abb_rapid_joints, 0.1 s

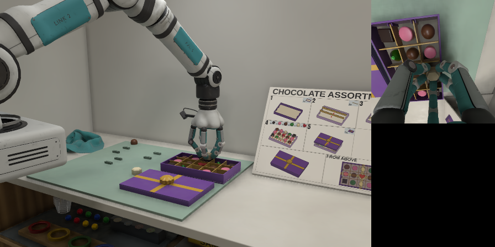R joints 4 54 76 0 50 45, 704 -45 58, 0 0 -100, 64 -76 0, 29, tips 0 -23 147, 21 -7 147, 13 17 147, -13 18 147, -22 -7 147. Torso joints 734. Base. Camera -185 -714 401, 74 64 -21, 65 -76 -1
MoveAbsJ [4.2,53.6,76.1,0.4,50.3,45.5], vmax, fine, tool0;
g_MoveTo 28.7;
Set_thumb [0.0,-23.3,146.9];
Set_index [20.9,-6.5,146.7];
Set_middle [13.0,17.3,146.9];
Set_ring [-12.7,18.1,147.4];
Set_little [-22.0,-6.6,146.7];
Set_torso [733.8];
Set_base [0.0,0.0,0.0];

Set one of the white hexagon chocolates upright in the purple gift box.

MoveAbsJ [4.2,53.1,76.2,0.4,50.7,45.5], vmax, fine, tool0;
g_MoveTo 39.9;
Set_thumb [0.0,-29.3,146.9];
Set_index [26.9,-8.5,146.7];
Set_middle [17.0,23.4,147.0];
Set_ring [-17.7,24.1,147.4];
Set_little [-28.0,-8.6,146.7];
Set_base [-0.1,-0.2,0.0];
